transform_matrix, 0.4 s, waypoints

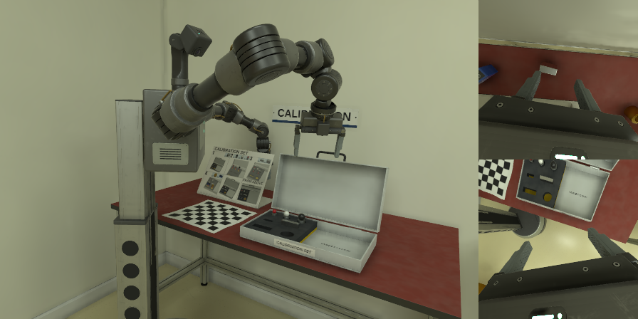R 499 -275 401, 3 34 -94, 100 -9 0, 110. L 456 674 95, 8 7 -99, 73 -69 1, 66. Base. Camera 231 -1227 553, 4 98 -19, 100 -3 3
right matrix: 0.086 0.996 0.028 0.499 0.937 -0.090 0.339 -0.275 0.340 -0.003 -0.941 0.401; gripper: 0.110
left matrix: 0.681 0.728 0.084 0.456 0.724 -0.686 0.075 0.674 0.112 0.010 -0.994 0.095; gripper: 0.066
base: 0.000 0.000 0.000

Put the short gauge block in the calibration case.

right matrix: 0.086 0.996 0.028 0.499 0.937 -0.090 0.338 -0.275 0.340 -0.002 -0.941 0.401
left matrix: 0.709 0.701 0.075 0.443 0.697 -0.713 0.072 0.682 0.104 0.001 -0.995 0.089
